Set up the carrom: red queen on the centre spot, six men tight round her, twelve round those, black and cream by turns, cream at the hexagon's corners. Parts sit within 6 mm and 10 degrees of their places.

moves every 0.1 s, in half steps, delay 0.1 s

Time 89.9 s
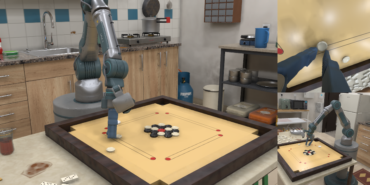C516 R473616499493596474516476404021e449487577

R573498514500490500500
R575496515500480500500
R573496514499470498500
R569498514499466497500
R554498511501472498500
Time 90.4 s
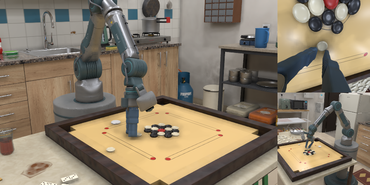C516 R492616502497596473530475408021e457489578

R541498511500482500500
R523496508
R512496507
R503496502
R501498503
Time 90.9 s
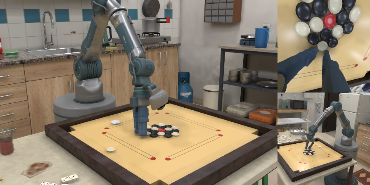C516 R500616504499596473540476412021e461489578

hold
hold
hold
R496480500
R490464497
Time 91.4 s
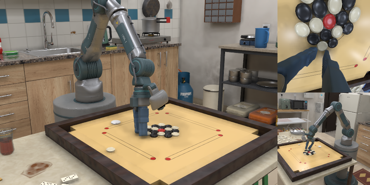C516 R500616504500596473540476411021e461489579

R479462488500506500500
R467476478500516500500
R451488460500526500500
R435494447500536500500
R421496437500542500500
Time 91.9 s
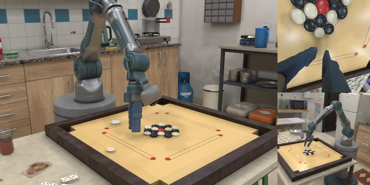C516 R492610498497596474528476407021e457488579

R416496434500546500500
R414496431498546499500
R418498434498546502500
R427498441498540502500
R442498454500532502500
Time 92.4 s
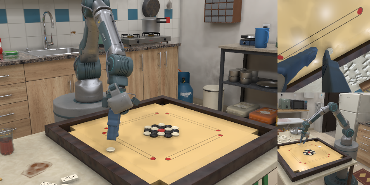C516 R472610480487597478489476404021e451493568

R461496469498522502500
R477496484498512500500
R491496493498506500500
hold
hold
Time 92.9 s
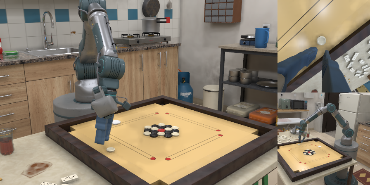C516 R464610474484596479475476406021e449496563

hold
R498518502
R502538502
R506536501
R516512498500496500500
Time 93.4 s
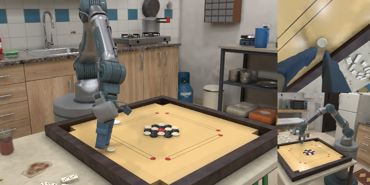C516 R465615474483596480475476406021e450498561

R529498494500482500500
R547496492500464500500
R564498492498448500500
R574496495498438498500
R582496501500434498500
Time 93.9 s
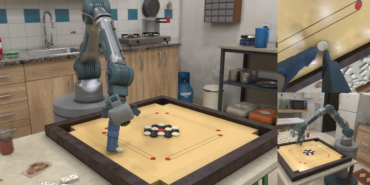C516 R476616472489596475502475403021e453500560

R583496504500434500500
R584498513500434500500
R582498518501434498500
R580496526501434498500
R578498533501434498500
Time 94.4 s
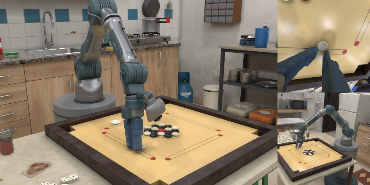C516 R497616474505596474556476421021e459501562

R577498545499432499500
R571496551499432498500
R562496558502434499500
R549496559502440499500
R534498554501458497500
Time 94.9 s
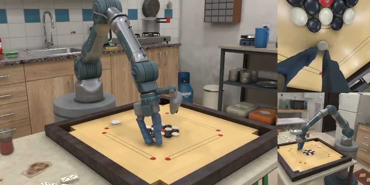C516 R515616486518597481591476465021e463500565

R519496543500476498500
R508496527502490500500
R504496516502496500500
R501498508
hold
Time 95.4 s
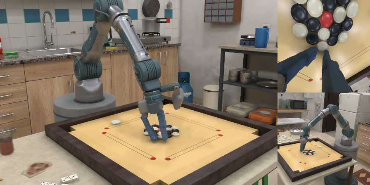C516 R520616493522596485595476480021e464498568

hold
hold
hold
R498480498
R498462496
R500450504500500504500
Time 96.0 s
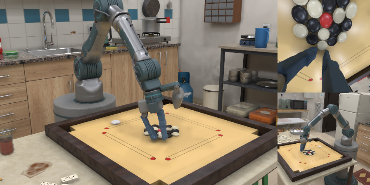C516 R520614493522596485595476480021e464498569

R507446515501500508540
R517428528503502512540
R520406536508502515540
R521390542512502519540
R522386543515502520527
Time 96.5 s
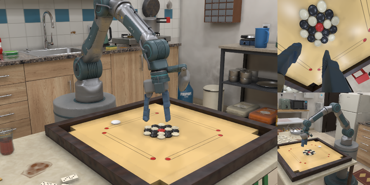C516 R523596499513599488597485478069e464493575

R520398539515502518500
R516416534515500514500
R509444523512500508500
R505466515507500505500
hold
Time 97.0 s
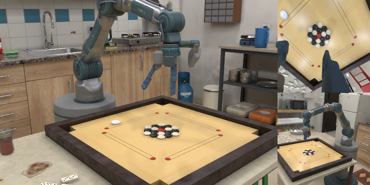C516 R527576506501600498597499477090e467492579

hold
R499498502
hold
hold
hold
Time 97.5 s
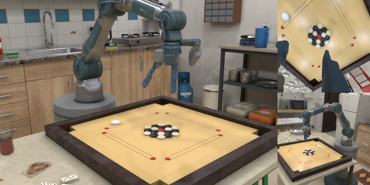C516 R527574507500600500597500477090e468492579

hold
hold
hold
hold
hold
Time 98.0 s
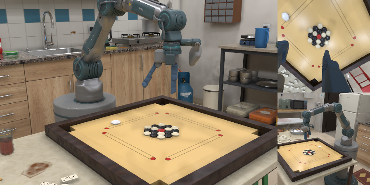C516 R527574507500600500597500477090e468492579

done
